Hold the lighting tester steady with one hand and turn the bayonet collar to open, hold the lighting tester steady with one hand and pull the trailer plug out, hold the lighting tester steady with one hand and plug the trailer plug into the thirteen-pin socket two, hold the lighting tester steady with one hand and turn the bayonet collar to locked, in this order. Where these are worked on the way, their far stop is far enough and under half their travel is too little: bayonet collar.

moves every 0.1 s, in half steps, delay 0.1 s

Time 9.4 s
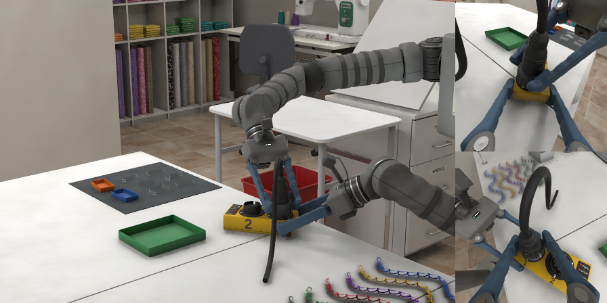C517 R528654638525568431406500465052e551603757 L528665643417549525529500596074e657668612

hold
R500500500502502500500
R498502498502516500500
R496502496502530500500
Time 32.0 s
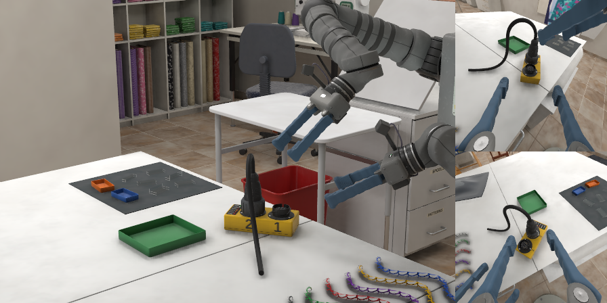C517 R529626653431568476467500594071e558561748 L555644635417549526529500596101e672662595

done
